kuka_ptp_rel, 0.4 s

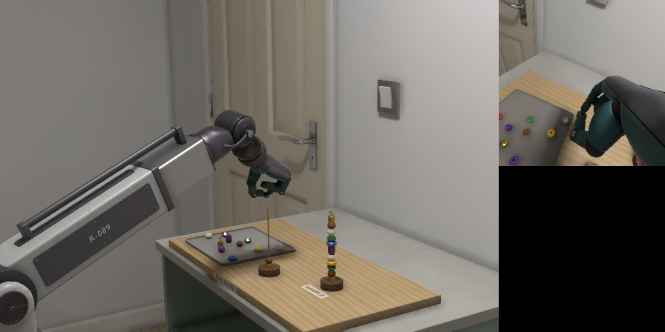R joints -13 111 101 8 -70 20, 689 205 170, 1 34 -94, 100 0 1, 0, tips 18 34 104, 19 60 104, 7 32 74, -8 29 67, -17 31 59. Torso joints 481. Base. Camera -90 -1268 615, 44 87 -22, 89 -45 -3

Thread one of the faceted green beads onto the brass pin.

PTP_REL {A1 7.54, A2 1.48, A3 -1.2, A4 13.62, A5 -7.75, A6 -19.93}
GRIP(0.3)
